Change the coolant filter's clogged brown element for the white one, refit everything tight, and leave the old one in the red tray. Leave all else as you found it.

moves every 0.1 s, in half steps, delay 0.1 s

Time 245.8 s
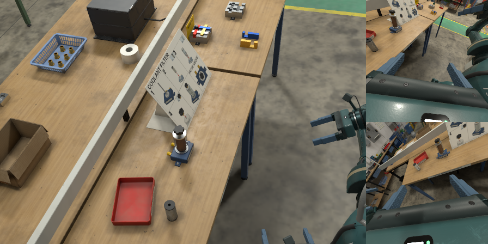C548 R587770473409541503517532593110e651806517 L549778389498544590600502501110e534817302

hold
R500496500 L500496500
R500488500e500488500 L500488500e500488500
R500476500e498476500 L500476500e500476500
R500464500e500464500 L500464500e500464500
R500454500e506452500 L500454500e498454502
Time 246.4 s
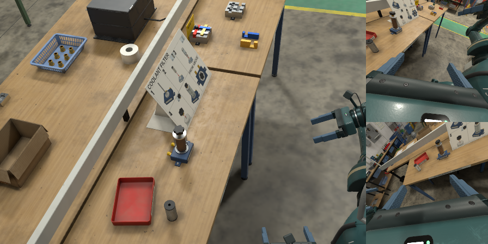C548 R586767473409541503517532593110e651803517 L549775389498544590600502501110e534814303

R500452500e508450498 L500450500e496452504
R500456500e504456500 L500456500e498456502
R500462500e500464500 L500464500e500464500
R500466500e498466500 L500466500e502466498
R500460500e500462500 L500460500e500460500
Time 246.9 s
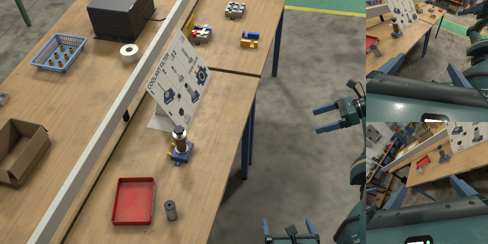C548 R586754473409541503517532593110e652790517 L549762389498544590600502501110e533802303

R500460500e500460500 L500460500e500460500
R500464500e498464500 L500464500e500464500
R500466500e498466500 L500466500e502466498
R500460500e500460500 L500460500e500460500
R500460498e500458500 L500458500e500458500
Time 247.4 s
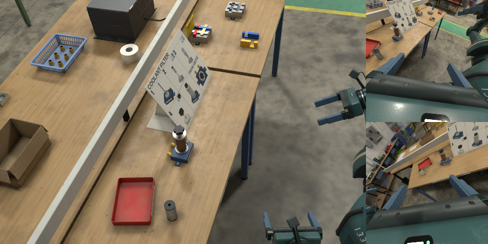C548 R586744473409541503517532593110e652780517 L549752389498544590600502501110e534792303

R500460500e500458500 L500460500e500460500
R500462500e498464500 L500464500e500464500
R500462500e500464500 L500464500e500464500
R500464500e500464500 L500464500e500464500
R500466500e498466500 L500464500e502466498
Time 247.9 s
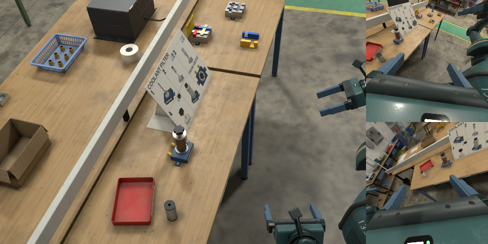C548 R586733473409541503517532593110e652769517 L549741389498544590600502501110e534781303

R500476500e488478501 L500474500e506474494
R500488500 L500488500
hold
hold
hold
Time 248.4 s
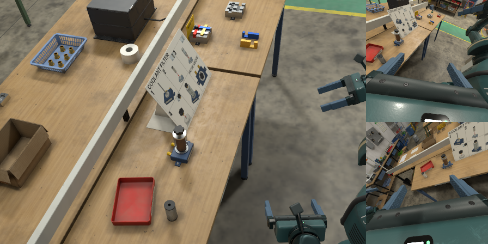C548 R586729473409541503517532593110e650765517 L549737389498544590600502501110e534776302

hold
hold
B506499506
B518498518
B534497533
B546496546
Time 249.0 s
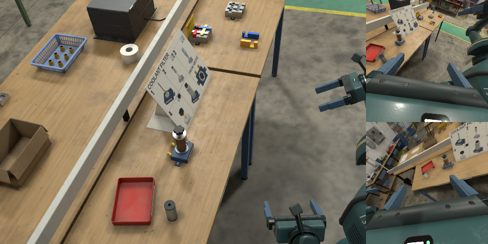C548 R583729473409541501515531594110e645764518 L547736388496544590600502503110e533775301

B553496553
B553496553
B547497547
B536497537
B522498522
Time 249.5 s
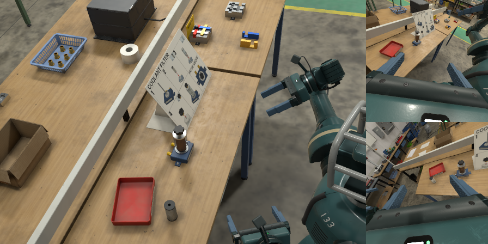C548 R540729471410541484498532595110e594764527 L521737381480544588598502521110e525775293

hold
hold
hold
hold
hold
